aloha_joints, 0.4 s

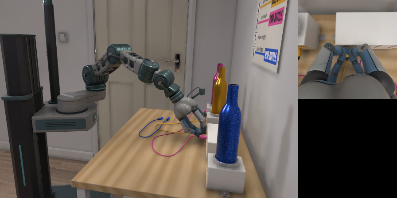R joints -48 103 54 62 -24 29 119, 635 -329 47, 59 -22 -78, -76 -47 -44, 8, tips 0 -11 153, 8 0 152, 0 17 156, -18 0 156. Torso joints 483. Base. Camera 299 -1216 409, 12 96 -24, 99 -12 2
[-0.829, 1.793, 0.944, 1.077, -0.419, 0.498, 2.071, 0.05, 0.000, -0.011, 0.153, 0.008, 0.000, 0.152, 0.000, 0.017, 0.156, -0.018, 0.000, 0.156, 0.483, 0.000, 0.000, 0.000]

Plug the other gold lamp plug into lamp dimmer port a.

[-0.840, 1.806, 0.959, 1.080, -0.435, 0.428, 2.071, 0.00, 0.000, -0.002, 0.147, -0.009, 0.000, 0.141, -0.002, -0.007, 0.141, 0.010, -0.002, 0.138, 0.483, 0.000, 0.000, 0.000]
